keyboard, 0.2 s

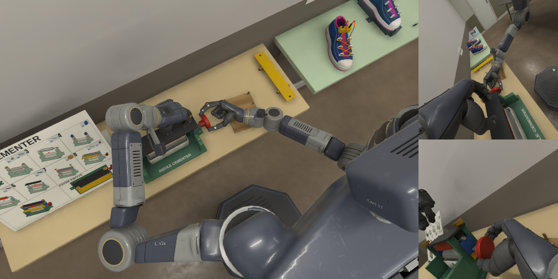R 15 998 403, -86 24 -45, -49 -14 86, 46, tips 16 14 125, 23 76 125, 6 76 125, -10 43 56, -22 41 51. L -79 860 323, 1 100 0, -82 1 -57, 35, tips 15 -22 124, 23 -72 125, 6 -72 125, -10 -40 66, -22 -39 59. Base. Camera 1908, 2 95 32, 100 -2 0

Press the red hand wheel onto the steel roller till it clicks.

R> a3 s2 x15
